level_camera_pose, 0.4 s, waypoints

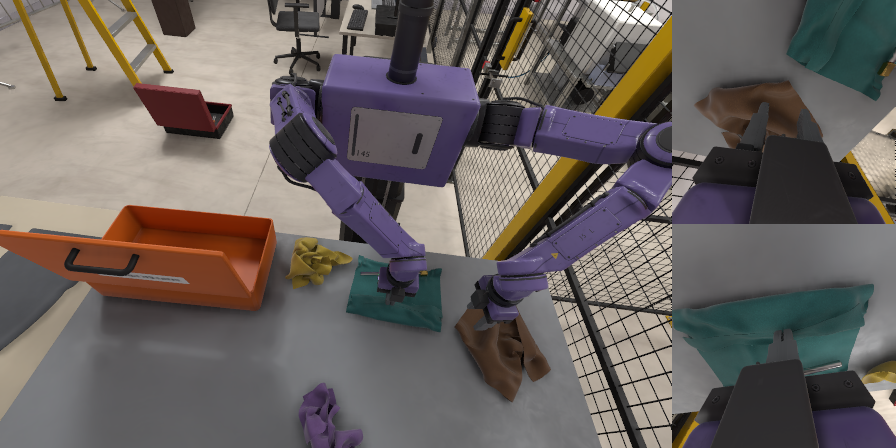R 185 780 364, 0 100 0, -99 0 14, 1. L 381 716 293, 0 100 0, -3 0 100, 43. Base. Camera 1657, 4 78 62, 100 -4 0
R546695341500600500401500514001 L595679323500600500497500600043 B500500500

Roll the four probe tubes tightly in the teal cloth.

R546693341500600500401500514004
